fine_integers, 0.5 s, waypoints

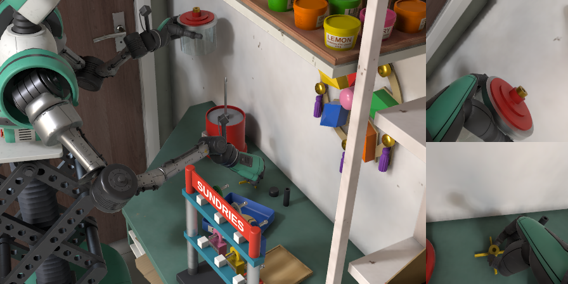R 595 -221 23, 18 38 -91, 91 -40 1, 7, tips 15 30 124, 16 59 125, 6 44 68, -10 40 59, -21 39 54. L 527 132 356, 99 -10 -11, -10 -100 0, 96, tips 13 15 121, 20 -111 121, 3 -109 125, -13 -109 121, -29 -103 103. Base. Camera 72 -1568 1147, 24 79 -57, 96 -29 0
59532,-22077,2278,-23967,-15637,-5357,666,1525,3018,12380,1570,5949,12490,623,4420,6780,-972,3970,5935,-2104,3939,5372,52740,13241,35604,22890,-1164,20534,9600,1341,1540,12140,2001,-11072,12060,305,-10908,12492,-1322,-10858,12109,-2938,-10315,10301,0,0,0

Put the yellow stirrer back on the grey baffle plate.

59401,-21997,5263,-23942,-15639,-5387,0,1614,4343,12019,1759,4747,12063,629,4529,6235,-975,4084,5722,-2115,4045,5118,52644,13224,35719,22889,-1182,20534,9543,1255,-1103,12678,2052,-10609,12242,508,-9483,12654,-1250,-10139,12306,-2914,-10069,10470,-7,-9,0
